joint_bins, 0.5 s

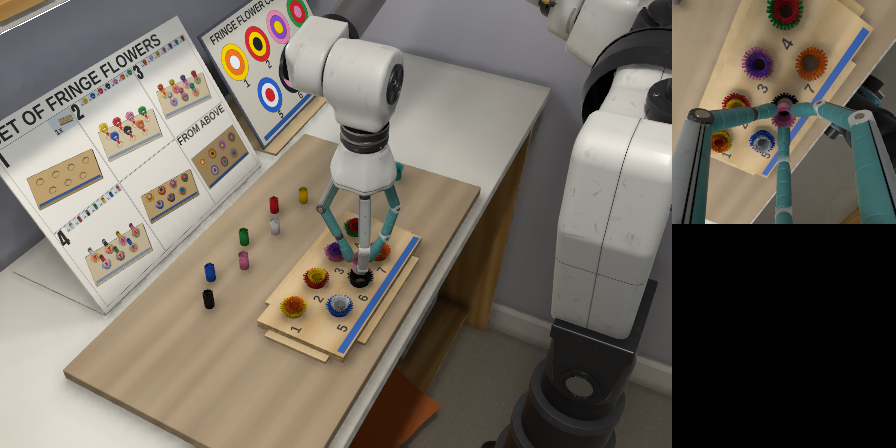R joints 103 25 -102 122 -87 79 93, 333 4 79, 0 0 -100, -100 -5 0, 16, tips 0 -15 199, 12 7 199, -13 7 200. Torso joints 315. Base. Camera 10 626 756, 38 -65 -66, -86 -51 0

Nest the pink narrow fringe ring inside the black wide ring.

124 127 125 127 122 125 129 2 128 128 128 128 128 128 128 128 128 128 128 128 128
